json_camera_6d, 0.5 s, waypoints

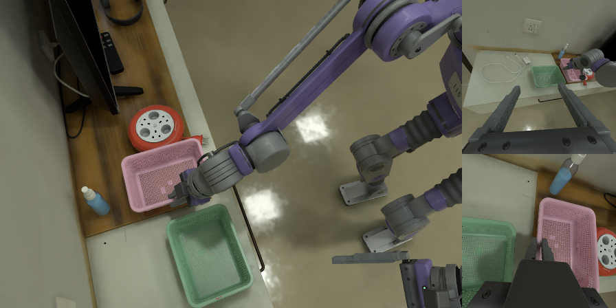R -143 114 965, -52 33 79, -30 -93 19, 10. L 192 225 651, -80 18 56, -14 -98 12, 80. Camera 980, 0 -45 -89
{"right": {"position": [-0.143, 0.114, 0.965], "rotation": [-0.802, 0.135, -0.582, -0.298, -0.935, 0.194], "gripper": 0.010}, "left": {"position": [0.192, 0.225, 0.651], "rotation": [-0.578, -0.022, -0.816, -0.136, -0.983, 0.123], "gripper": 0.080}}

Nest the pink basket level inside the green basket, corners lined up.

{"right": {"position": [-0.143, 0.103, 0.943], "rotation": [-0.804, 0.140, -0.578, -0.303, -0.933, 0.195], "gripper": 0.007}, "left": {"position": [0.192, 0.225, 0.651], "rotation": [-0.578, -0.022, -0.816, -0.136, -0.983, 0.123], "gripper": 0.080}}
